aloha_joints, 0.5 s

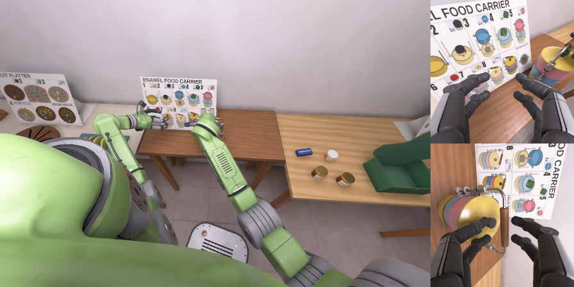R joints -49 0 56 55 -3 -79 53, 564 216 214, 73 25 -63, 59 21 78, 38, tips 18 -30 146, 18 24 146, -18 24 146, -18 -30 147. L joints 52 -14 55 70 86 -107 61, 517 444 194, 77 -28 -57, -34 -94 0, 43, tips 19 30 147, 18 -30 147, -18 -30 147, -18 29 147. Torso joints 800. Base. Camera 100 26 774, 52 17 -84, 32 -95 0
[0.916, -0.240, 0.968, 1.217, 1.497, -1.875, 1.071, 0.34, 0.019, 0.030, 0.147, 0.018, -0.030, 0.147, -0.018, -0.030, 0.147, -0.018, 0.029, 0.147, -0.862, 0.005, 0.976, 0.965, -0.051, -1.376, 0.920, 0.30, 0.018, -0.030, 0.146, 0.018, 0.024, 0.146, -0.018, 0.024, 0.146, -0.018, -0.030, 0.147, 0.800, 0.000, 0.000, 0.000]

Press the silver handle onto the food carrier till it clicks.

[0.917, -0.244, 0.969, 1.220, 1.498, -1.876, 1.070, 0.35, 0.019, 0.030, 0.147, 0.018, -0.030, 0.147, -0.018, -0.031, 0.147, -0.018, 0.030, 0.147, -0.830, 0.130, 0.925, 0.872, -0.041, -1.342, 0.886, 0.35, 0.018, -0.030, 0.146, 0.018, 0.029, 0.147, -0.018, 0.029, 0.147, -0.018, -0.030, 0.147, 0.801, 0.000, 0.000, 0.000]
